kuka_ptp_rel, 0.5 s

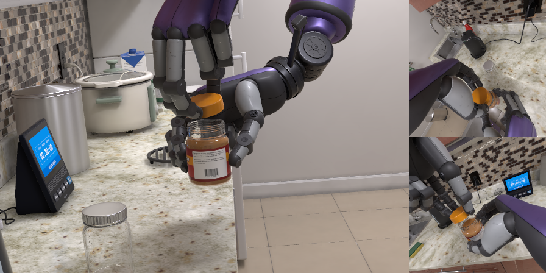R joints -33 142 17 133 160 32 32, 721 -179 163, 22 81 -54, 96 -27 0, 69, tips 26 35 218, 41 129 220, 10 129 219, -18 75 98, -39 74 89. L joints 119 -14 -92 58 94 -112 127, 730 -161 275, -10 -18 -98, -49 -85 20, 64, tips 26 -35 218, 41 -124 219, 11 -126 219, -18 -75 98, -39 -73 89. Torso joints 418. Camera 677 1038 476, 4 -97 -22, -100 -2 -8

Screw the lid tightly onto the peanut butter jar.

R: GRIP(53.7)
L: PTP_REL {A1 -1.00, A2 0.42, A3 -0.05, A4 0.69, A5 -0.29, A6 0.57, A7 0.43}
L: GRIP(49.0)
